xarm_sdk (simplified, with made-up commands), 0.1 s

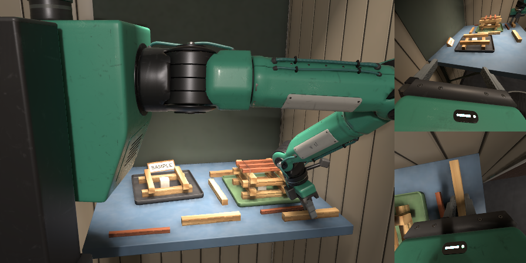R 387 -590 20, 11 -41 -91, -97 -25 0, 21. L 446 242 113, 57 -79 -24, -81 -49 -30, 110. Base. Camera -540 -314 510, 96 8 -25, 8 -100 0
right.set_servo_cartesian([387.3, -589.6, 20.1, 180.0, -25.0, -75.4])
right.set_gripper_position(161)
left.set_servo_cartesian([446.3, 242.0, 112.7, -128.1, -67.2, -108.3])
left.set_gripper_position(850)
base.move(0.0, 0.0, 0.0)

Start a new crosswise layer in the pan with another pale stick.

right.set_servo_cartesian([387.2, -589.9, 22.1, 180.1, -25.0, -75.4])
right.set_gripper_position(0)
left.set_servo_cartesian([446.3, 241.9, 112.8, -128.0, -67.2, -108.5])
base.move(0.1, 0.1, 0.0)
